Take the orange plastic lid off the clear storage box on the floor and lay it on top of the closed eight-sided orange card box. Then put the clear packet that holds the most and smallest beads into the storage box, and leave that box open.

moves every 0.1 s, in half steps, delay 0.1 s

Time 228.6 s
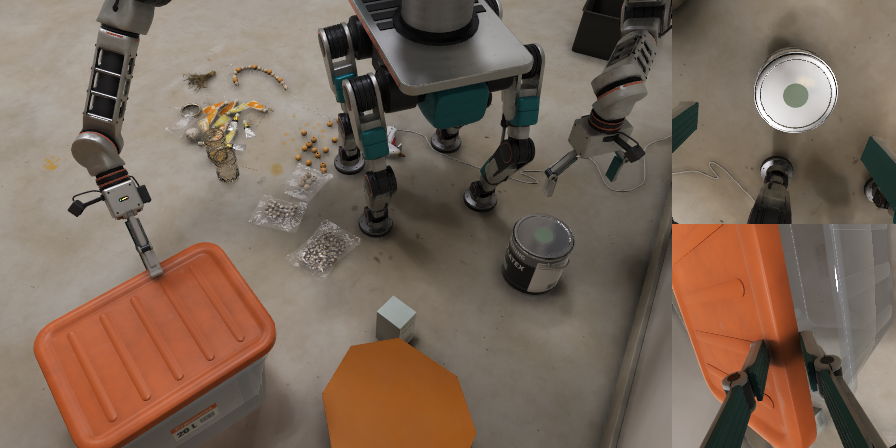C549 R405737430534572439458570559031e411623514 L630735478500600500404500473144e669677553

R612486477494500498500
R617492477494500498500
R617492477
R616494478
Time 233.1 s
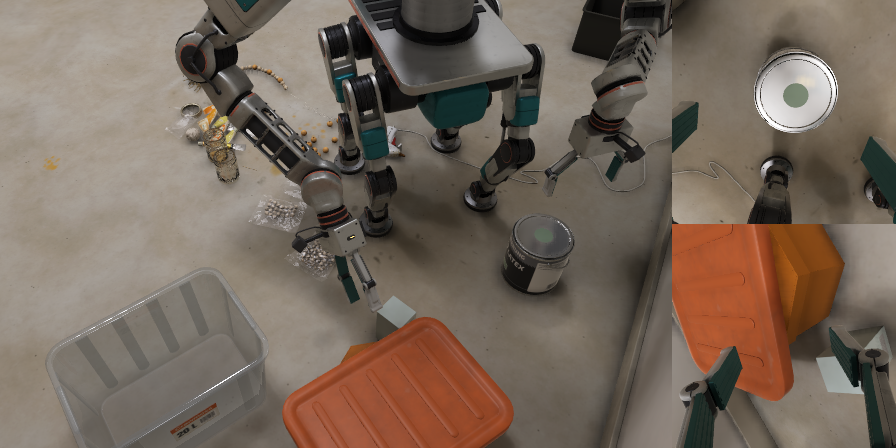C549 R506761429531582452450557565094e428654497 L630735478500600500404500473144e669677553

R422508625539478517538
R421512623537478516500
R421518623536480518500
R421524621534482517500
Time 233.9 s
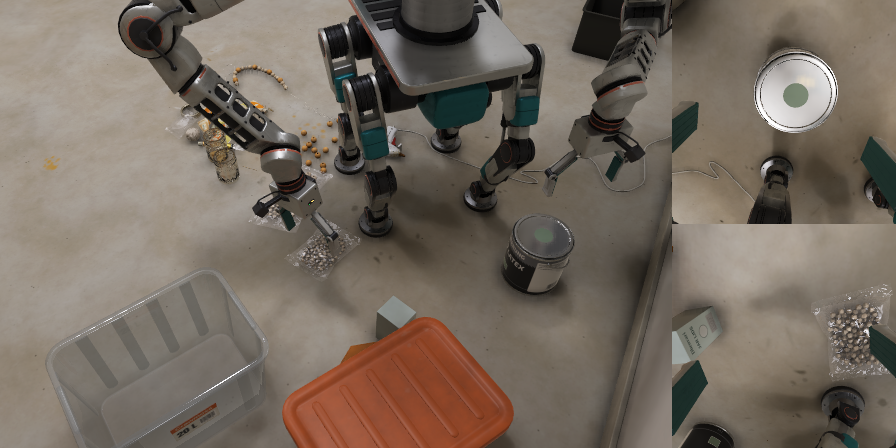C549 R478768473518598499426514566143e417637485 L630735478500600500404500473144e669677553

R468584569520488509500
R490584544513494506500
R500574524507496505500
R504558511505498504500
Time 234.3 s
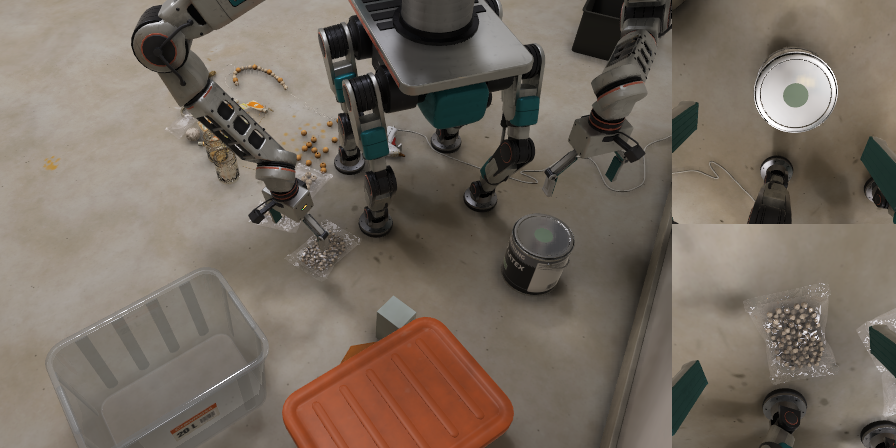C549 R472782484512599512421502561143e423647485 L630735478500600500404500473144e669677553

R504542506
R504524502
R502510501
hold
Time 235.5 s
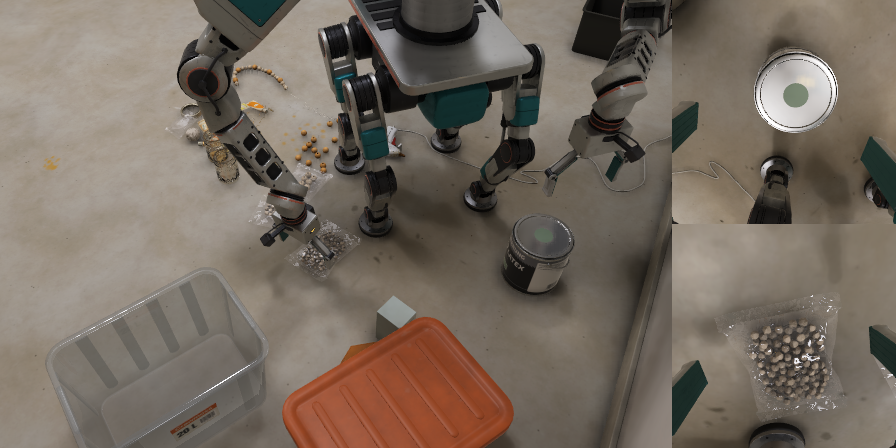C549 R475807488511598514420500561143e439664487 L630735478500600500404500473144e669677552

R505554509
R504538506
R503524503
R501512503
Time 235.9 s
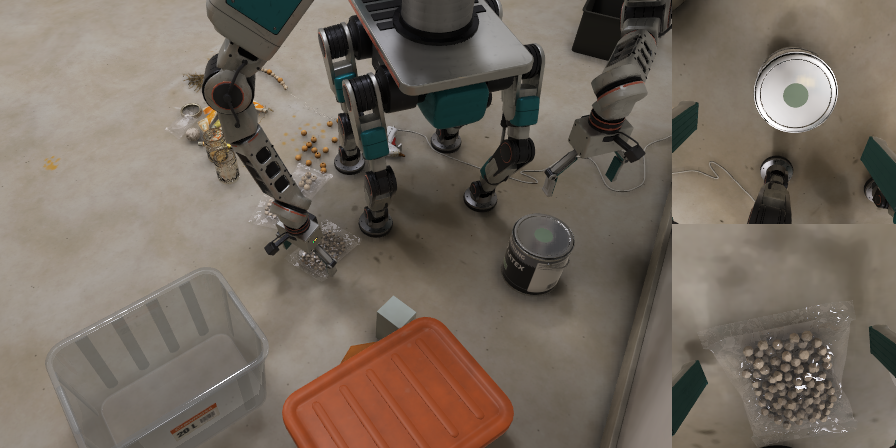C549 R476815489511598514420500561143e447669487 L630735478500600500404500473144e669677553

hold
hold
R501500498500500500460
R500500500500500500460
R500500500500500500460
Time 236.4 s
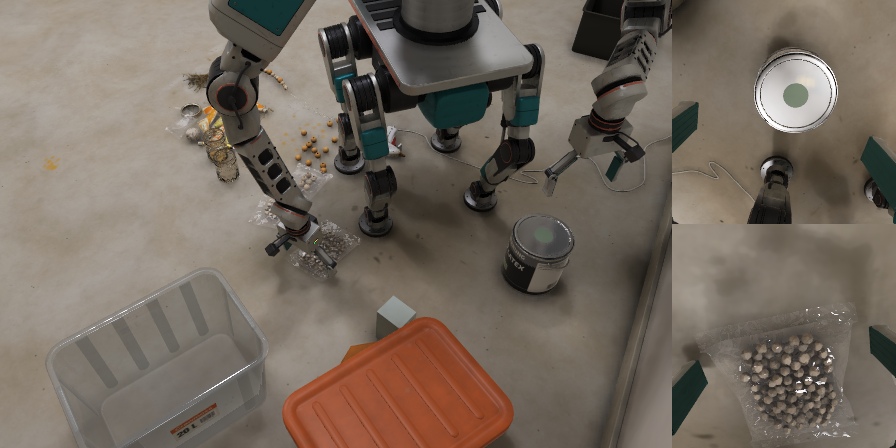C549 R476815489511598514420500561143e447670487 L630735478500600500404500473144e669677553

R500500500500500500460
R500500500500500500460
R500500500500500500490
R500500500500500500490
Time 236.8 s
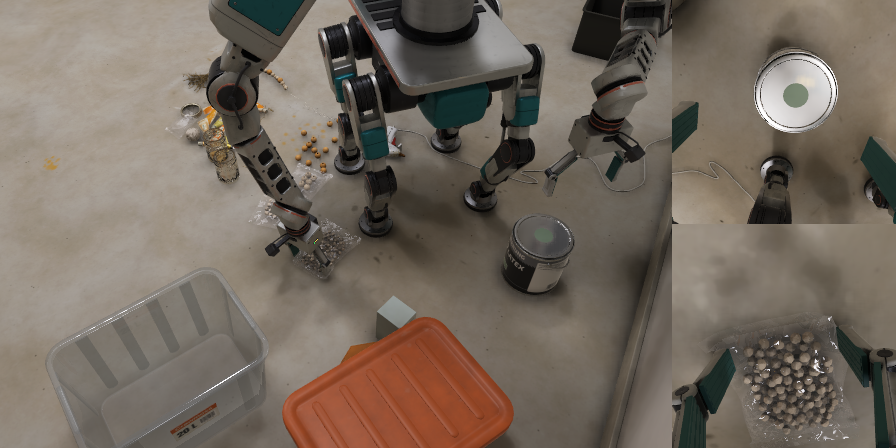C549 R476815489511598514420500561084e447670487 L630735478500600500404500473144e669677553

R500500500500500500490
R500500500500500500490
R500500500500500500490
R500500500500500500490
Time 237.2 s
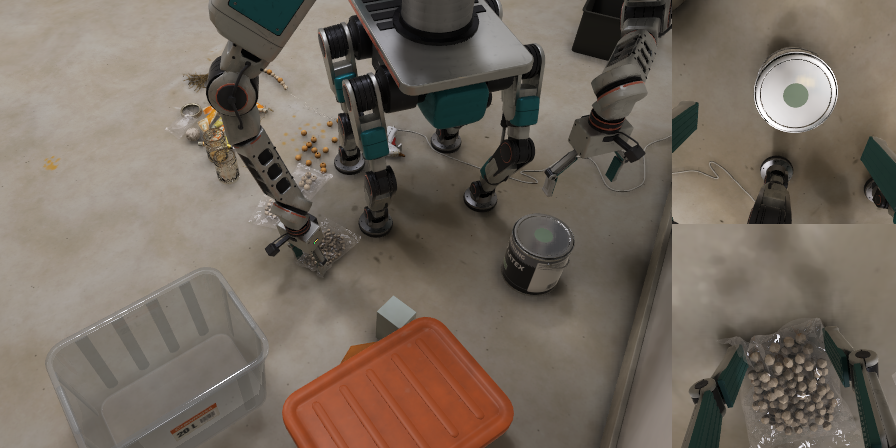C549 R476815489511598514420500561081e447670487 L630735478500600500404500473144e669677553

R500500500500500500490
R500500500500500500490
R500500500500500500490
R500502500500500500490
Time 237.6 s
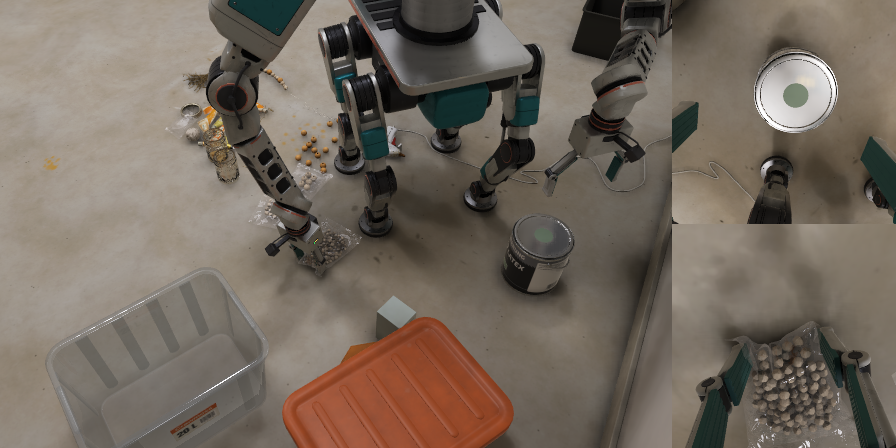C549 R476815489510598514420500561073e447670487 L630735478500600500404500473144e669677553

R500500500500500500490
R500502500500500500490
R500500500500500500490
R500500500500500500490
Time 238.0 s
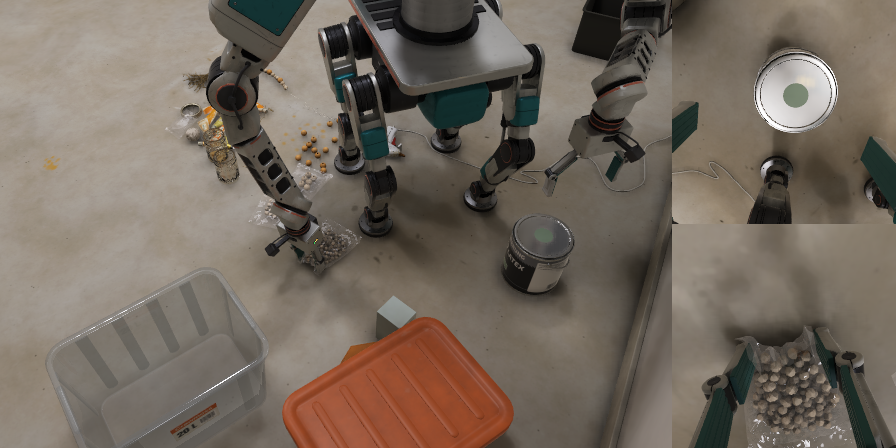C549 R476815489510598514420500561046e447670487 L630735478500600500404500473144e669677553

R500500500500500500490
R500500500500500500490
R500500500500500500490
R500502500500500500490
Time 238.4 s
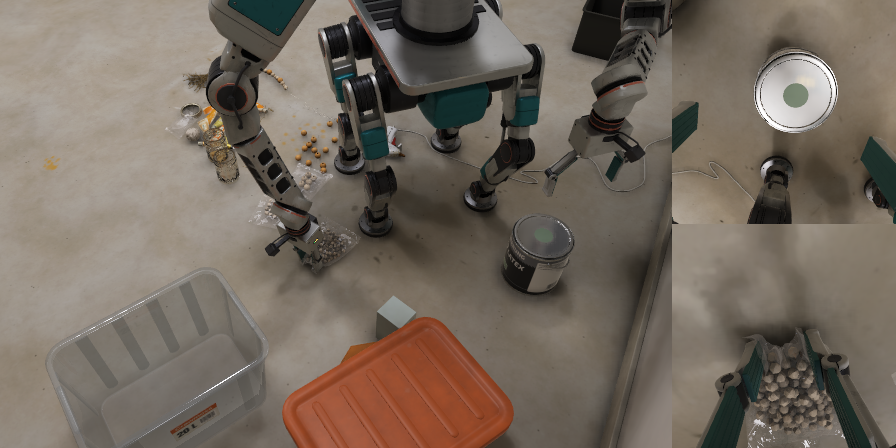C549 R476815489510598514420500561041e447670487 L630735478500600500404500473144e669677553

R500502500500500500490
R502500501500500500490
R502500501500500500490
R502502501500500500490
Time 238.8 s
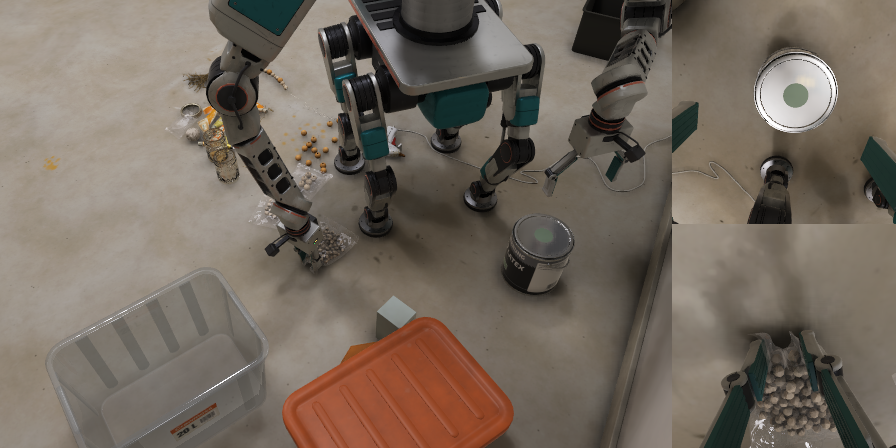C549 R476815489510598514421500561031e447670487 L630735478500600500404500473144e669677553

R500502500500500500490
R500502500500500500490
R500500500500500500490
R500502500500500500490
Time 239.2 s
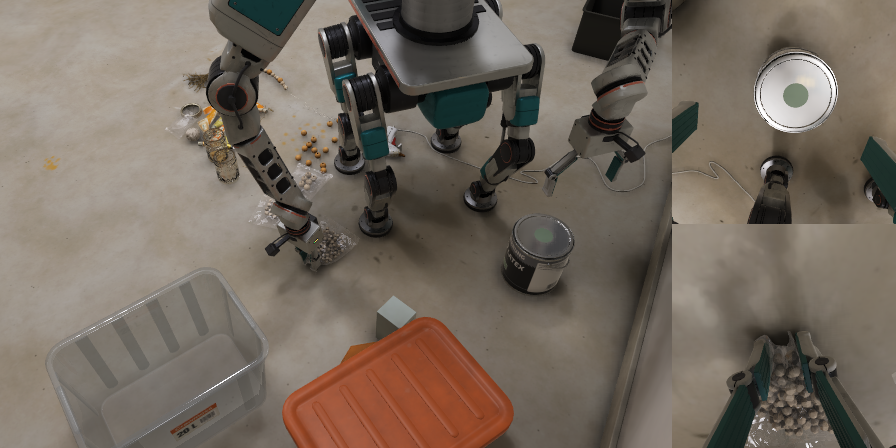C549 R476815489511598514421500561021e447670487 L630735478500600500404500473144e669677553

R500502500500500500490
R501502498500500500490
R500500500500500500491
R498498499500500500492
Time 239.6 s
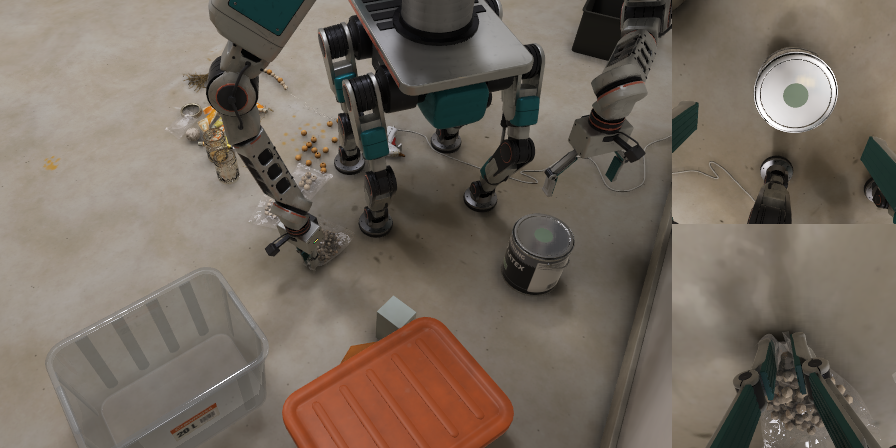C549 R476815489511598514421500561015e447670487 L630735478500600500404500473144e669677553

R496488498499500502492
R495474496500500500493
R494454493
R493434491
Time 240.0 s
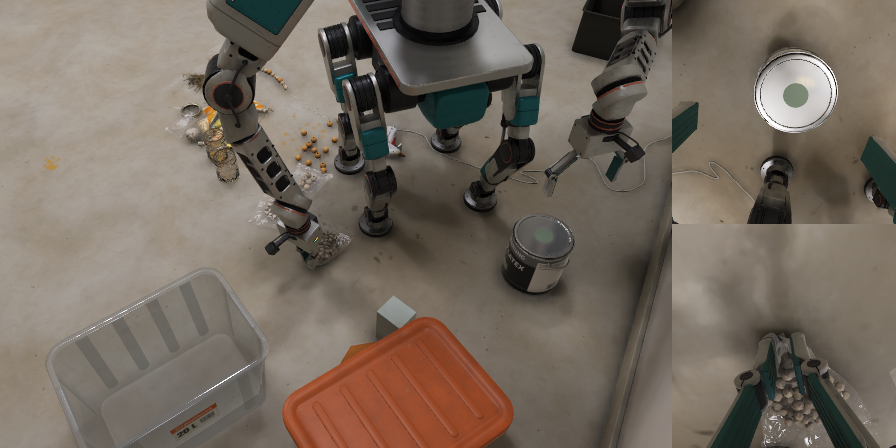C549 R476812489510599514420500561014e443667488 L630735478500600500404500473144e669677553

R490416487
R486404483
R484398478
R483398475
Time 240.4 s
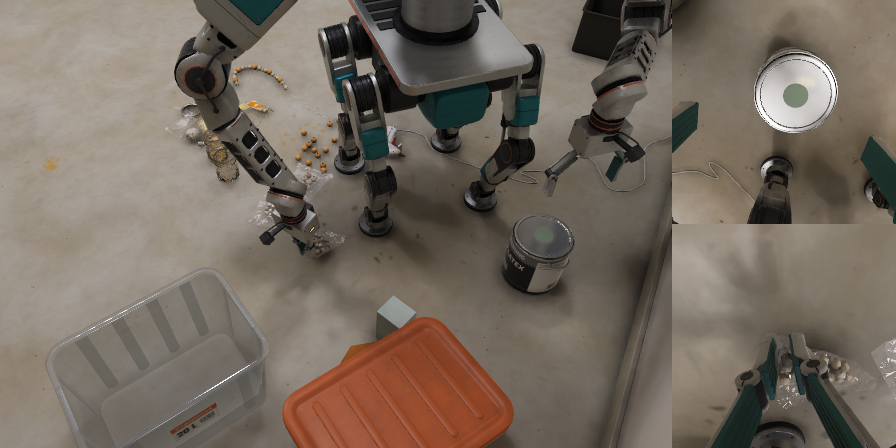C549 R474797486510599513420500561013e430655487 L630735478500600500404500473144e669677553

R481398474
R480402476
R482410477
R485424480
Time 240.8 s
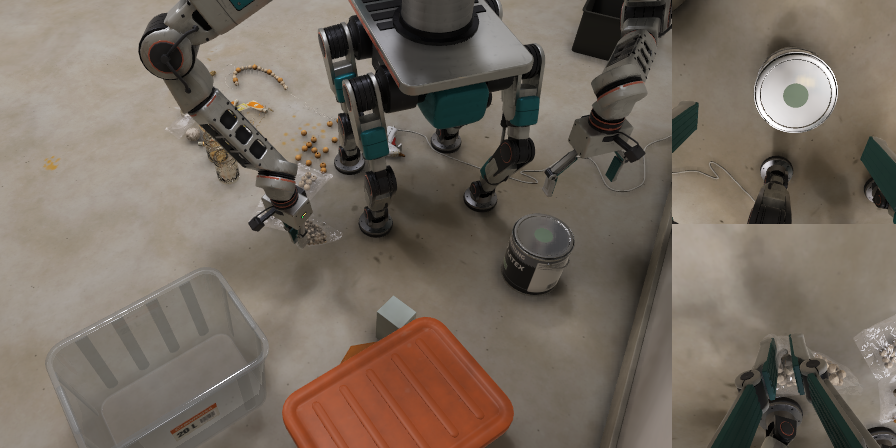C549 R470777481510599513421500561013e420641483 L630735478500600500404500473144e669677553

R490452487
R494478493502500501500
R499496497
hold
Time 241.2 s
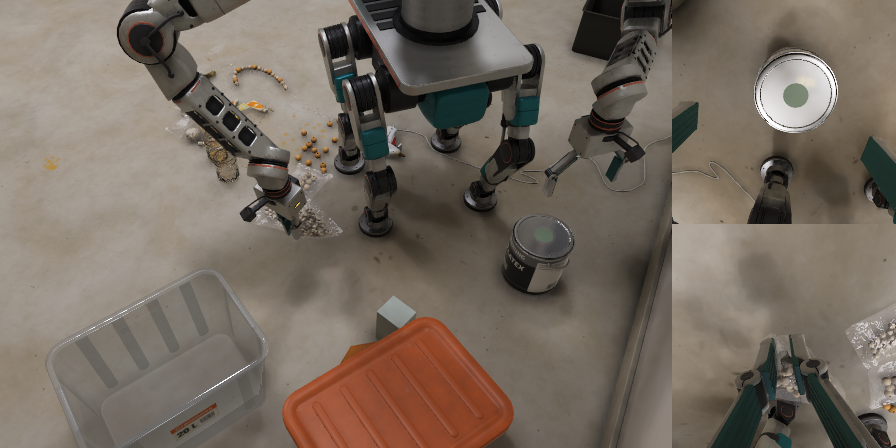C549 R468771479510598514420500561013e417636481 L630735478500600500404500473144e669677553

hold
hold
hold
hold
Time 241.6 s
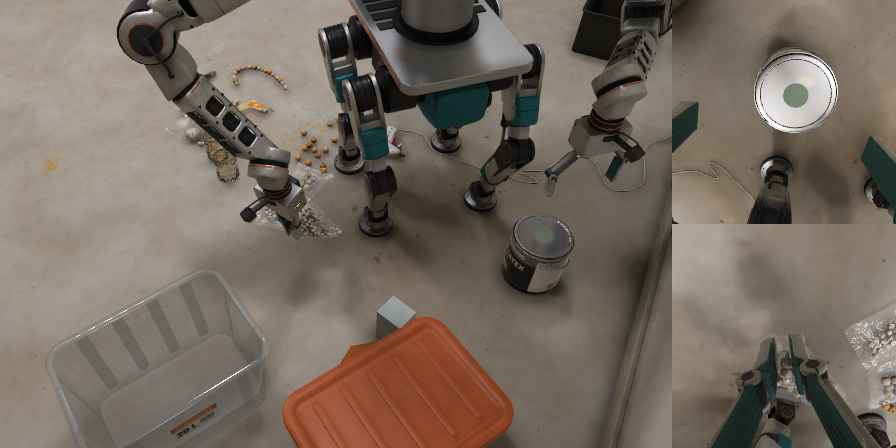C549 R468771479510598514420500561013e417636481 L630735478500600500404500473144e669677553

hold
hold
hold
hold
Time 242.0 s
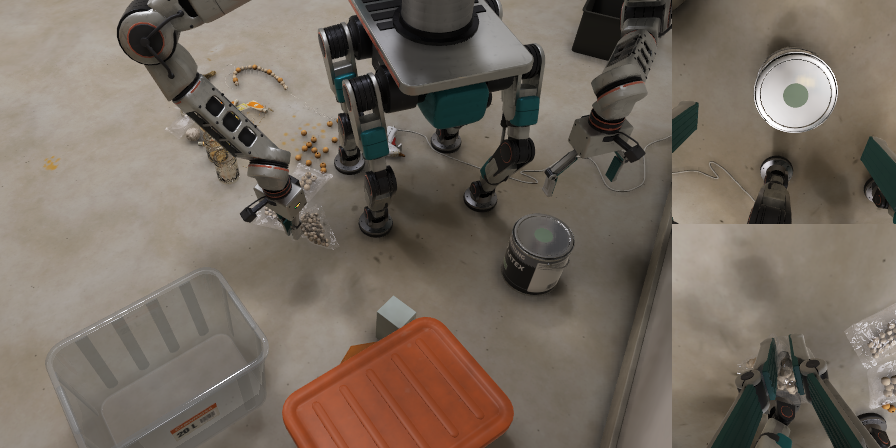C549 R468771479510598514420500561013e417636481 L630735478500600500404500473144e669677553

hold
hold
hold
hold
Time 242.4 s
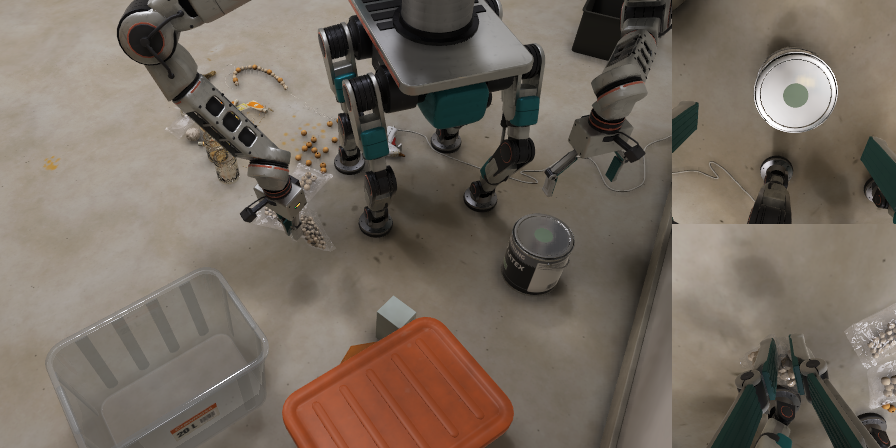C549 R469771479510598514420500561013e417636481 L630735478500600500404500473144e669677553

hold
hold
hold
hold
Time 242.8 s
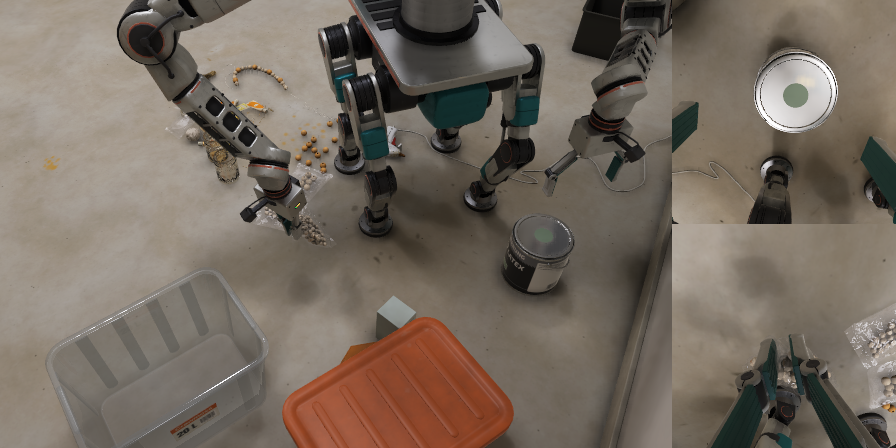C549 R469771479510598514420500561013e417636481 L630735478500600500404500473144e669677553

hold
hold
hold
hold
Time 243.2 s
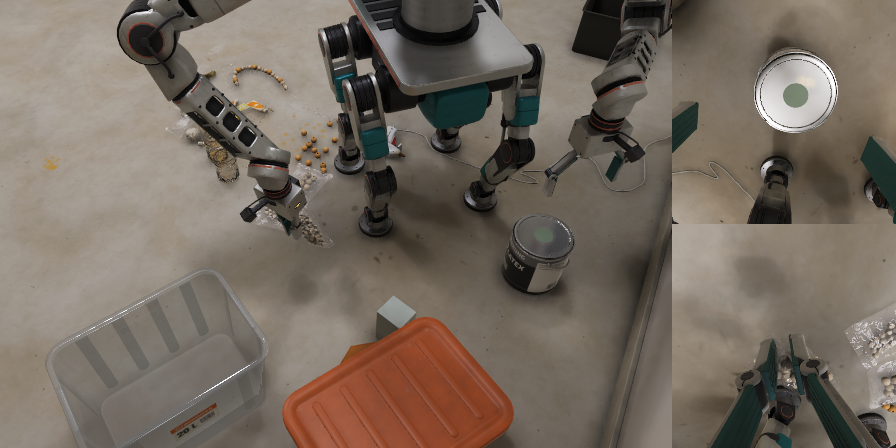C549 R469771479510598514421500561013e417636481 L630735478500600500404500473144e669677553

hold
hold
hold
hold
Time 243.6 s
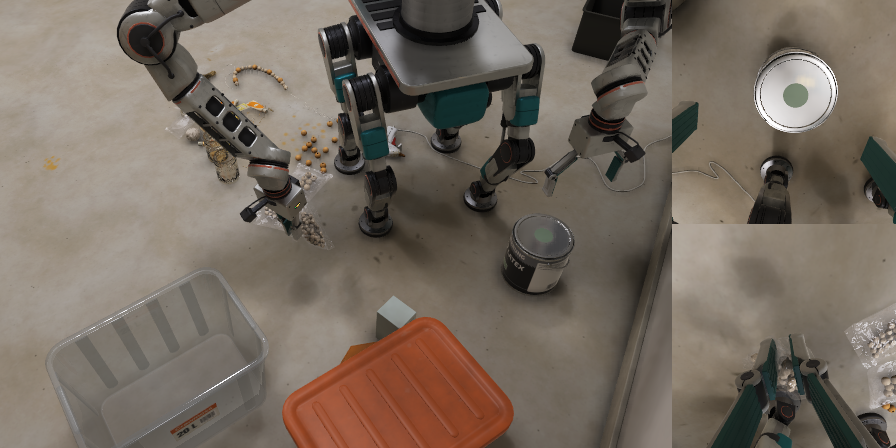C549 R468771479510598514421500561013e417636481 L630735478500600500404500473144e669677553

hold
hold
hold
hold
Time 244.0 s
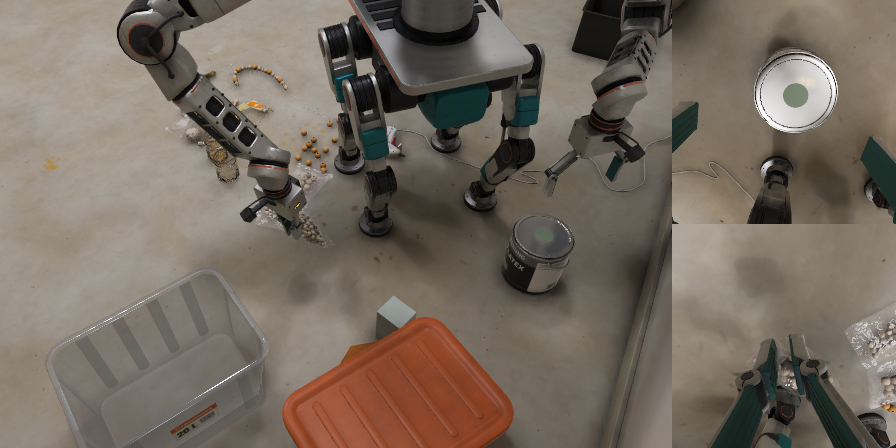C549 R468771479510598514421500561013e417636481 L630735478500600500404500473144e669677553

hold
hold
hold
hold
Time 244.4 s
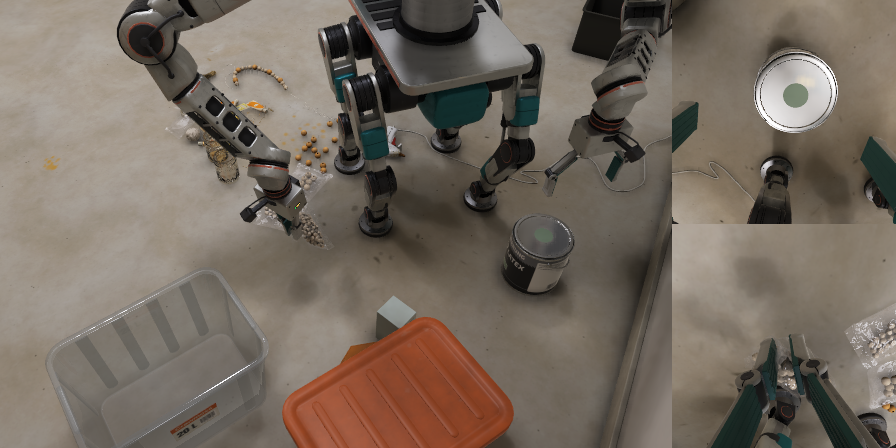C549 R469771479510598514420500561013e417636481 L630735478500600500404500473144e669677553

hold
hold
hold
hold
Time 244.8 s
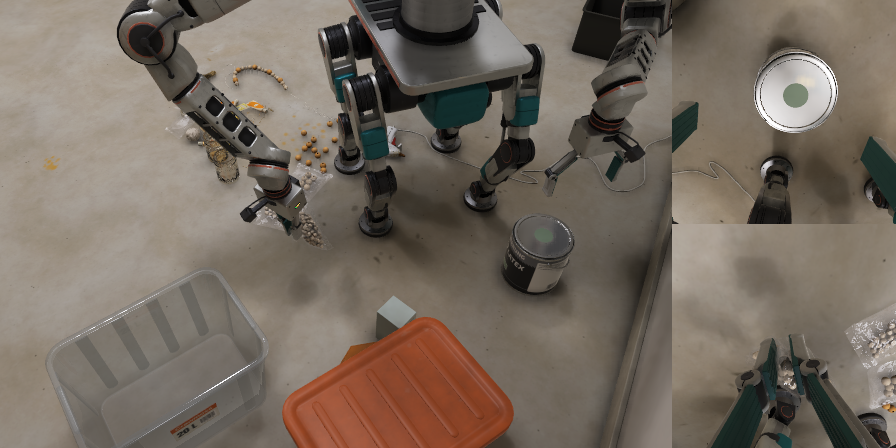C549 R468771479510598514420500561013e417636481 L630735478500600500404500473144e669677553

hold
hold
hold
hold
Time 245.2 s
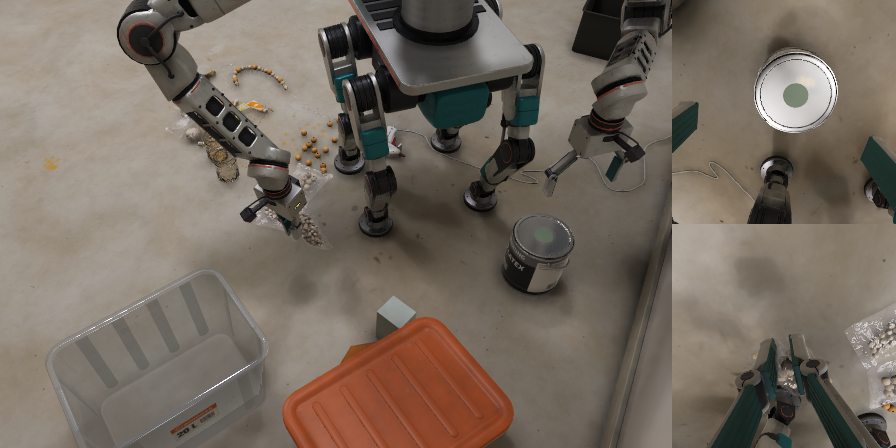C549 R469771479510598514420500561013e417636481 L630735478500600500404500473144e669677553

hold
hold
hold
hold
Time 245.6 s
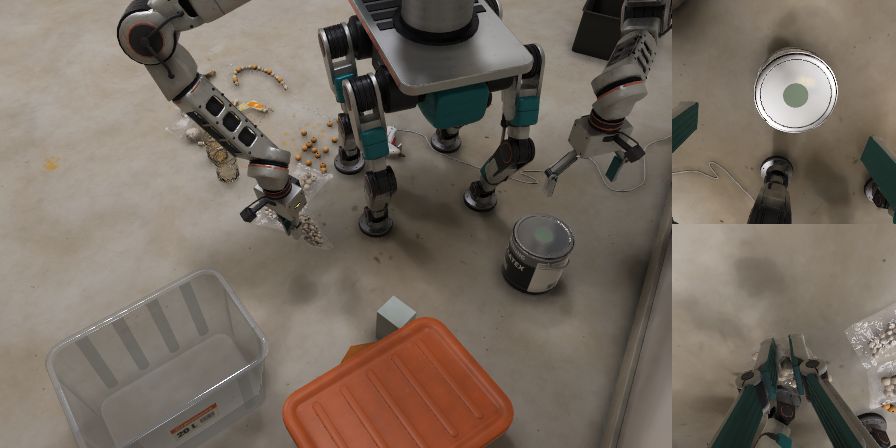C549 R468771479510598514420500561012e417636481 L630735478500600500404500473144e669677553

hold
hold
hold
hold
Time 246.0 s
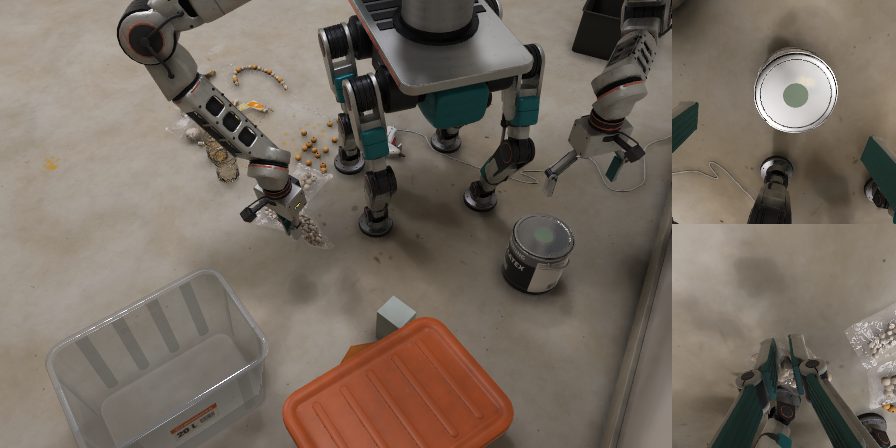C549 R469771479510598514420500561012e417636481 L630735478500600500404500473144e669677553

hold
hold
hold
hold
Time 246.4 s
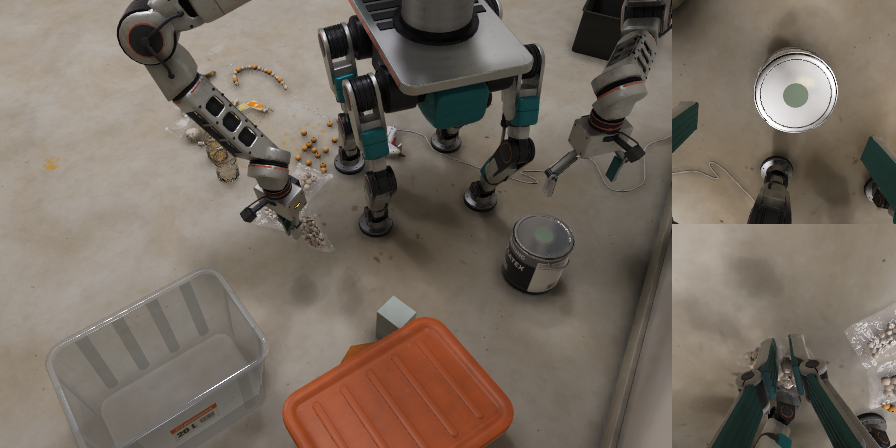C549 R469771479510598514420500561012e417636481 L630735478500600500404500473144e669677553

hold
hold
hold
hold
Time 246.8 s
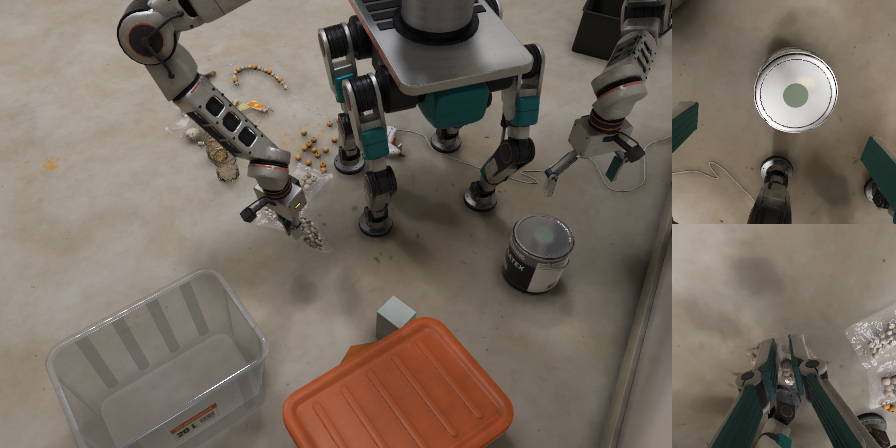C549 R469771479510598514420500561012e417636481 L630735478500600500404500473144e669677553

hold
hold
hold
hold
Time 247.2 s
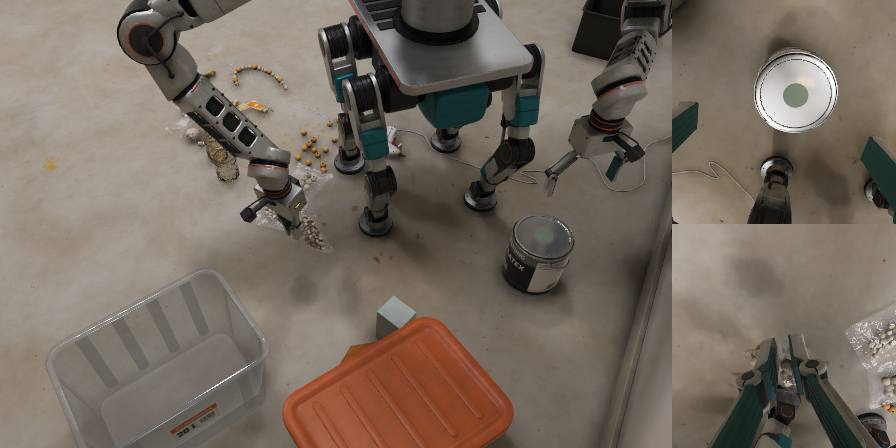C549 R468771479510598514420500561012e417636481 L630735478500600500404500473144e669677553

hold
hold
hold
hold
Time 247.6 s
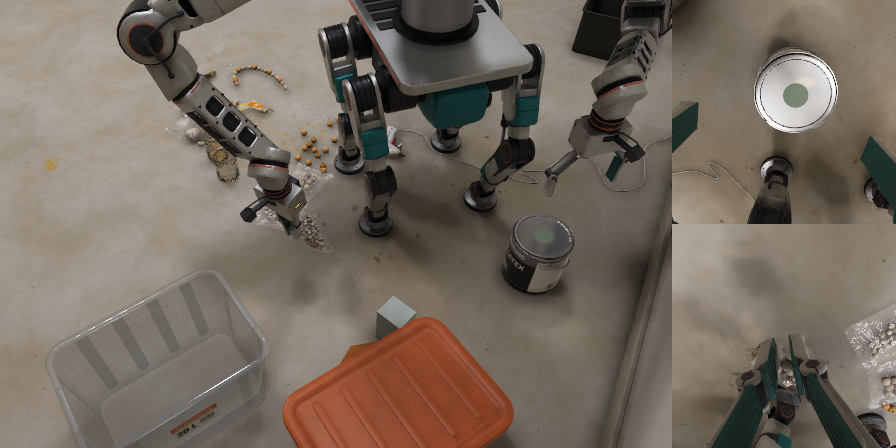C549 R468771479510598514420500561012e417636481 L630735478500600500404500473144e669677553

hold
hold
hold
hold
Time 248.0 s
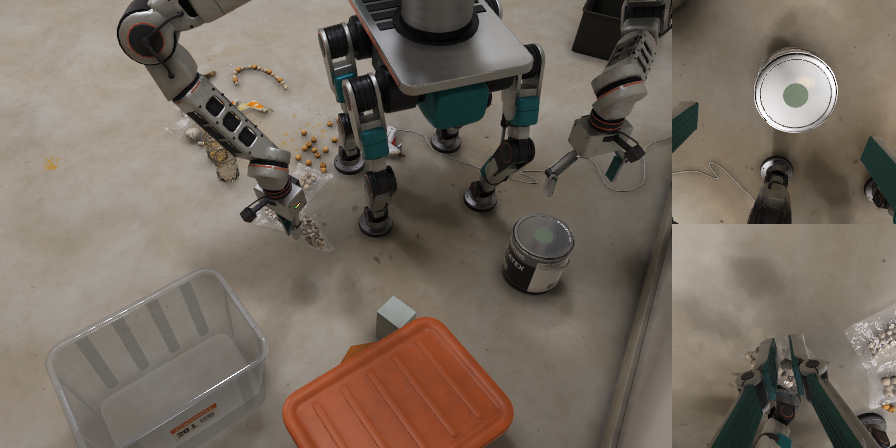C549 R469771479510598514420500561012e417636481 L630735478500600500404500473144e669677553

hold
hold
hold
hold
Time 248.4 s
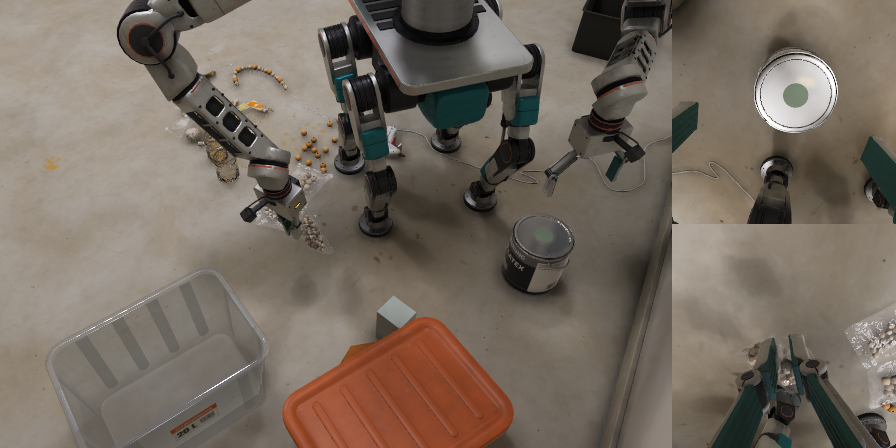C549 R468771479510598514420499561012e417636481 L630735478500600500404500473144e669677553

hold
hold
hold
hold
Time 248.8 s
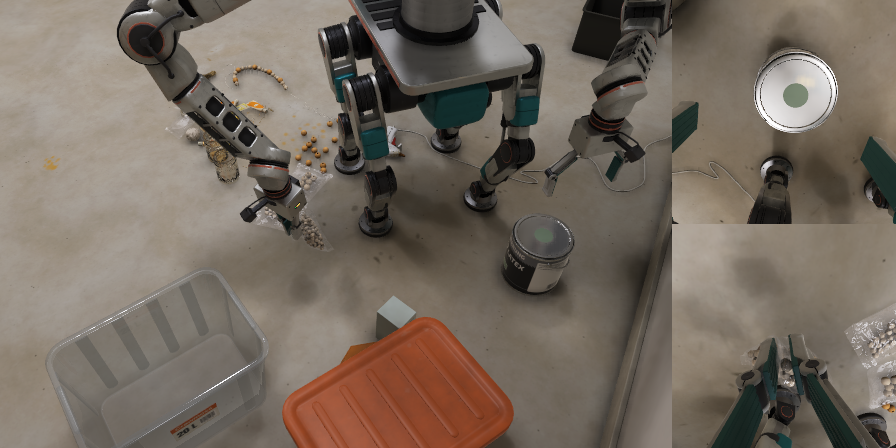C549 R469771479510598514420500561012e417636481 L630735478500600500404500473144e669677553

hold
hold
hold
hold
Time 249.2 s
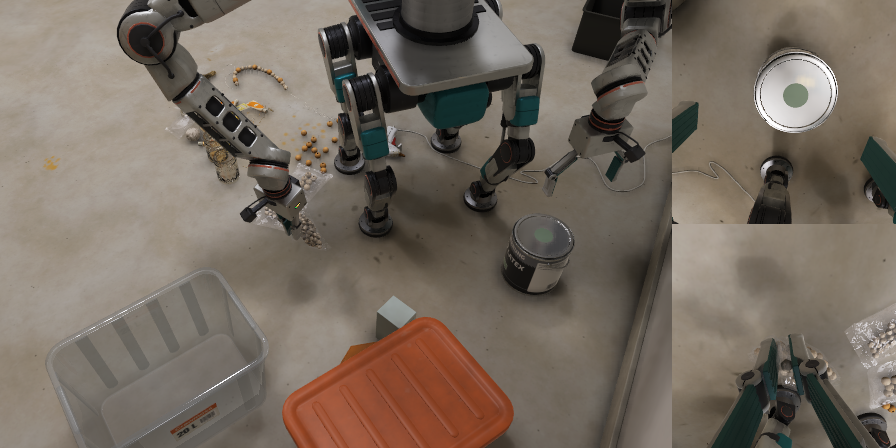C549 R468771479510598514420500561012e417636481 L630735478500600500404500473144e669677553

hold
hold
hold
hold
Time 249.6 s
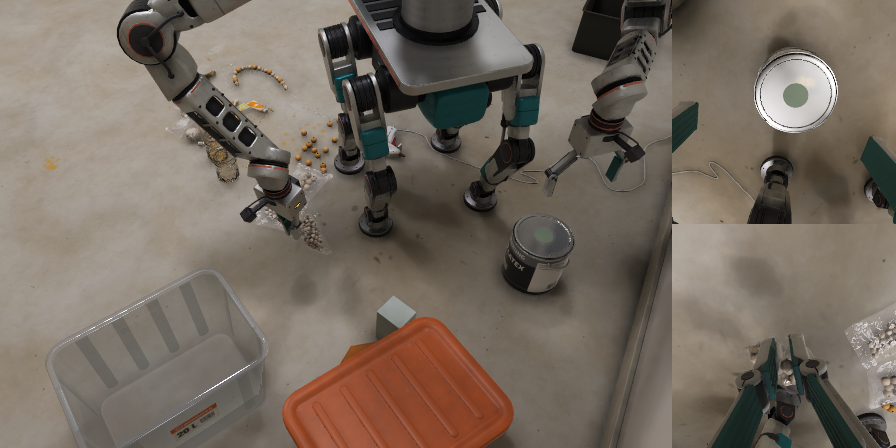C549 R469771479510598514420500561013e417636481 L630735478500600500404500473144e669677553

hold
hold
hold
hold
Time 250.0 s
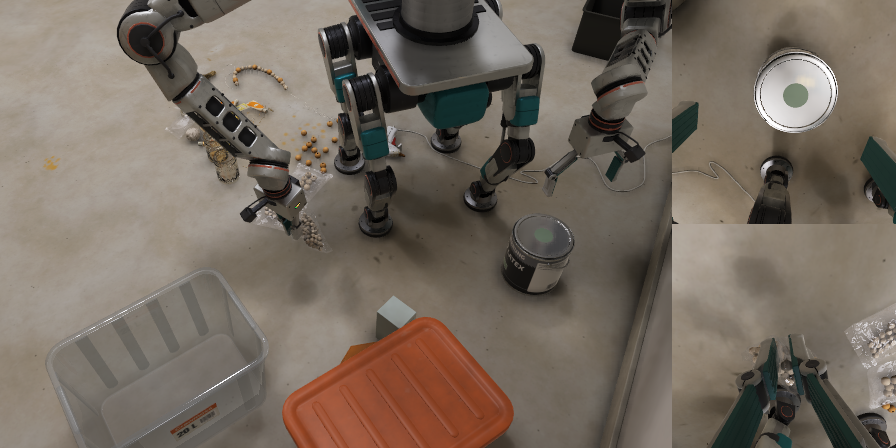C549 R468771479510598514420500561012e417636481 L630735478500600500404500473144e669677553

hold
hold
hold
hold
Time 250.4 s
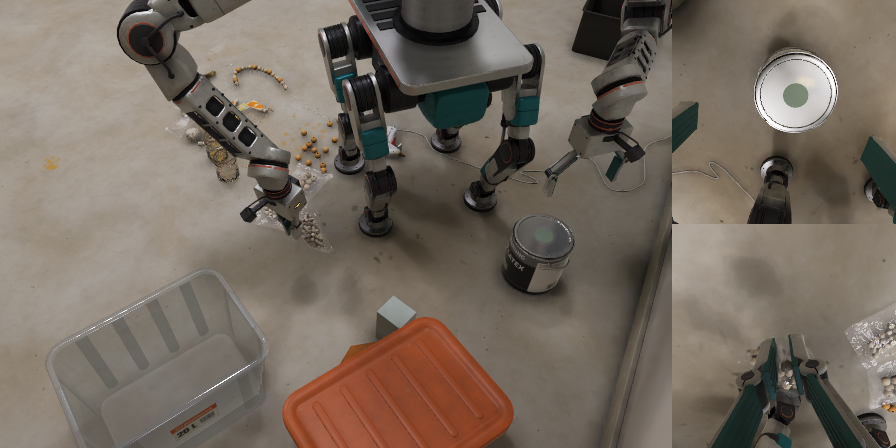C549 R468771479510598514420500561012e417636481 L630735478500600500404500473144e669677553

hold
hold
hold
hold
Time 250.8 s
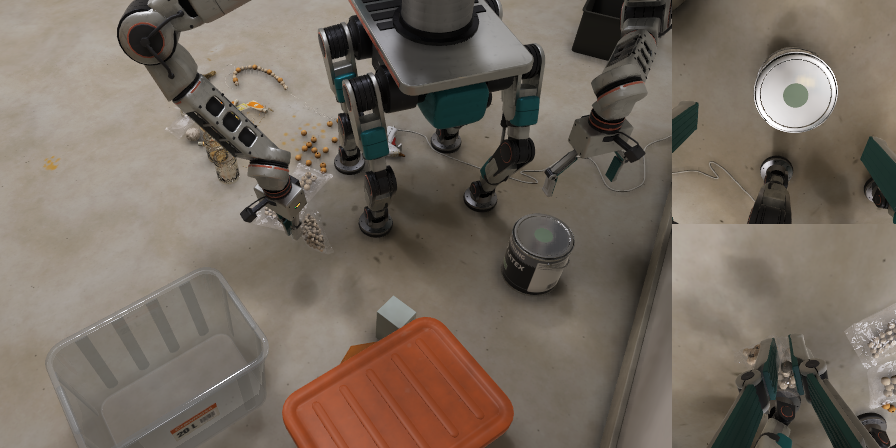C549 R469771479510598514420500561012e417636481 L630735478500600500404500473144e669677553

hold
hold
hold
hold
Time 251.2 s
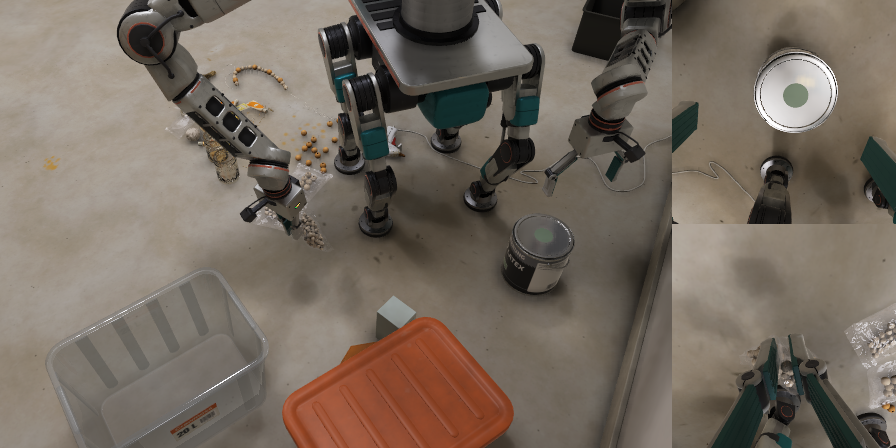C549 R468771479510598514420500561012e417636481 L630735478500600500404500473144e669677553

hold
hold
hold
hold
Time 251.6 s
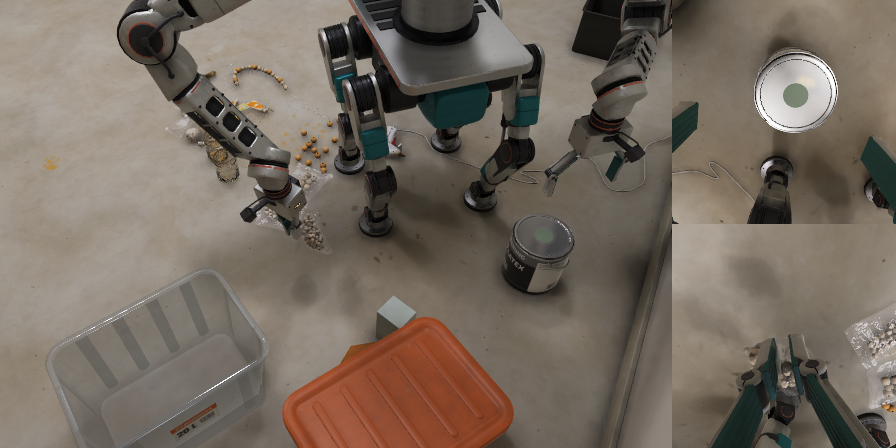C549 R469771479510598514420500561012e417636481 L630735478500600500404500473144e669677553

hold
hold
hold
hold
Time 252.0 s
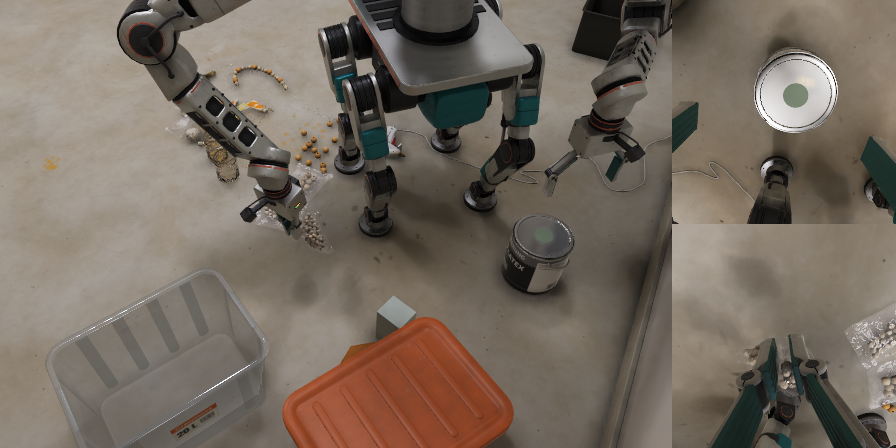C549 R468771479510598514420500561012e417636481 L630735478500600500404500473144e669677553

R494474493497500501500
R487446484497502503500
R478408471493502506500
R472382464492502508490
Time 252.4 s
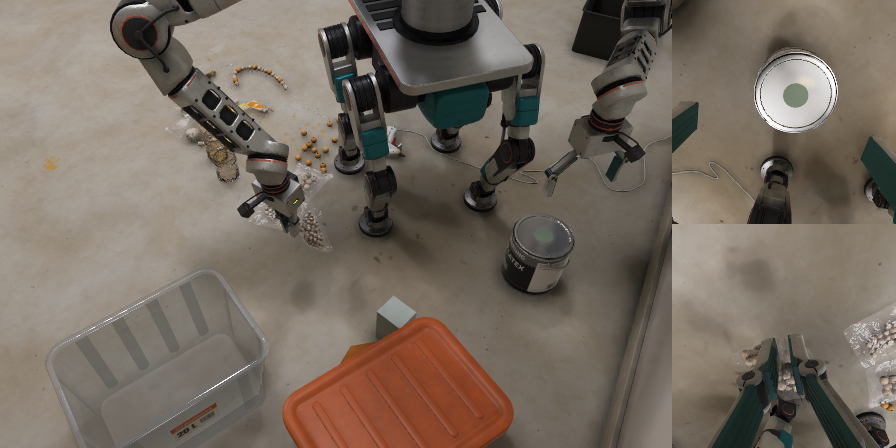C549 R467763476508599512421500561011e414629479 L630735478500600500404500473144e669677553

R469366456492504508500
R465362450492504508500
R456370442492504509495
R447380431489504510495
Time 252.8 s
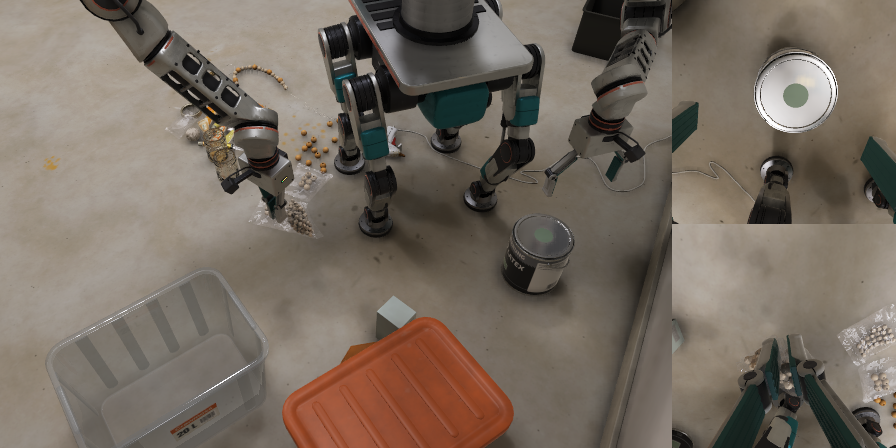C549 R460739468503600506422499563009e409605473 L630735478500600500404500473144e669677553

R435400413486506511495
R426422398485506513500
R419448386485508515500
R412468381482508516500
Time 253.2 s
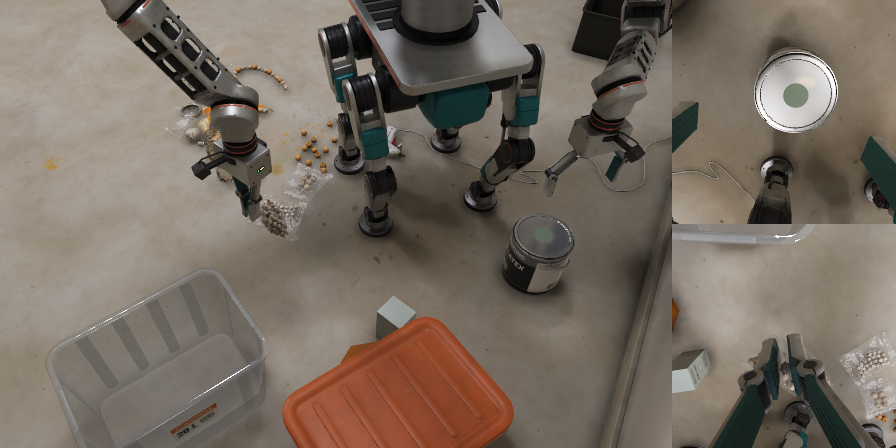C549 R448723450495600497425499566009e410586468 L630735478500600500404500473144e669677553

R411484379482508516500
R410492376482506516500
R410496376482506516500
R409500378482506516500
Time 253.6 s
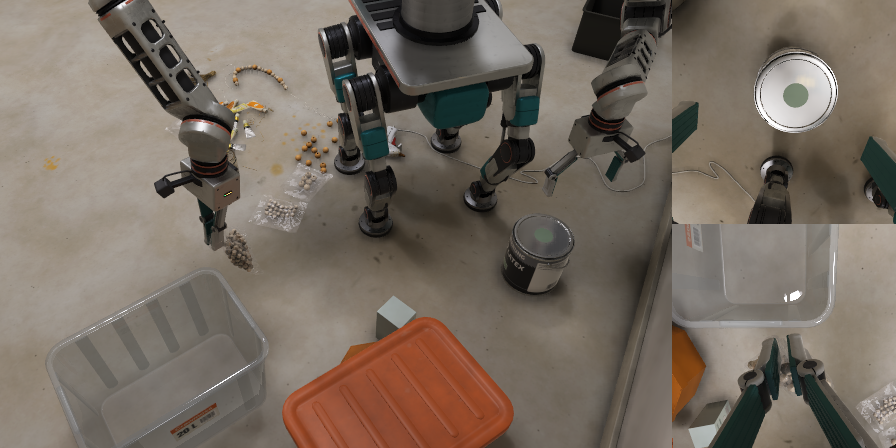C549 R432721428486598487428499570009e411585468 L630735478500600500404500473144e669677553

R409506378482508516500
R412518381482508516500
R425548402485506513500
R444582428490504509500
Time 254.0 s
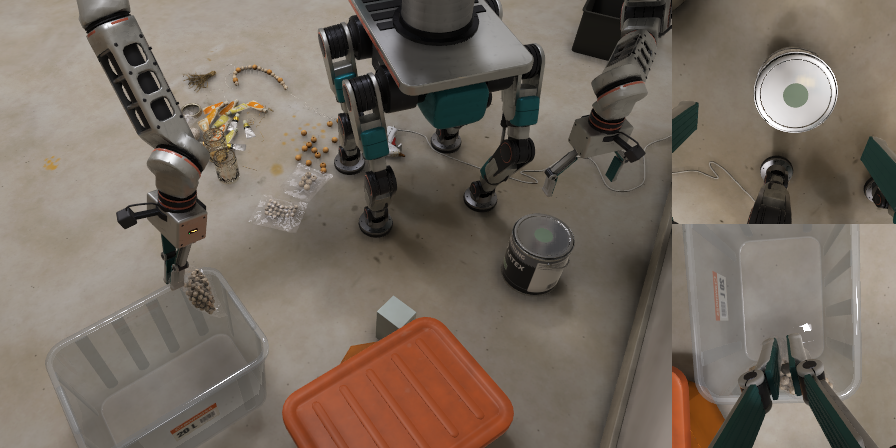C549 R415726405476594478432500573009e410597469 L630735478500600500404500473144e669677553

R467612460e515644515
R485626480e526640509
R496632494e536634507
R501634498e547630503
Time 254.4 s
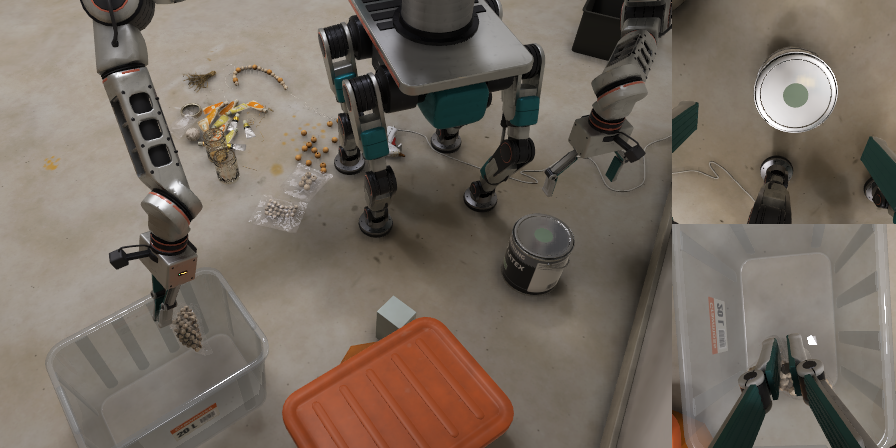C549 R412745401475594476432500574009e414621471 L630735478500600500404500473144e669677553

R502636501e556626501
R500634500
R500634500
R500632500
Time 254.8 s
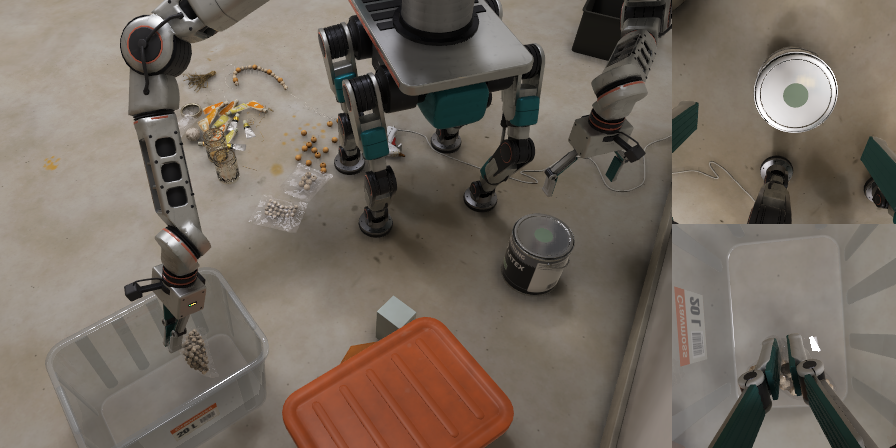C549 R411769400475594476432500574009e425643470 L630735478500600500404500473144e669677553

R502622501
R502606501
R503578499
R503554499
